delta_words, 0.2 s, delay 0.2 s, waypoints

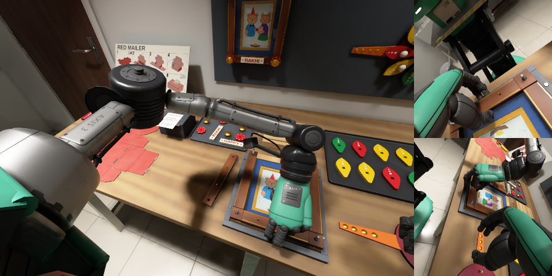R 344 361 86, 0 100 0, -77 0 64, 35, tips 15 22 124, 24 72 125, 7 72 125, -10 40 66, -21 39 60. L 125 445 171, 0 100 -2, 36 1 93, 25, tips 15 -25 125, 24 -65 125, 6 -65 126, -10 -43 56, -22 -42 51. Base. Head 30 35. Camera 481, -5 67 74, 100 7 0

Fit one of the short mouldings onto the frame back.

R right 0 tipaway 0t500499500i500500500m500499500r500500501l500500500 L left 8 up 38 away 12 ccw 6 open 9t500504500i500495500m500494500r500500503l501502502 B500500500 E500500
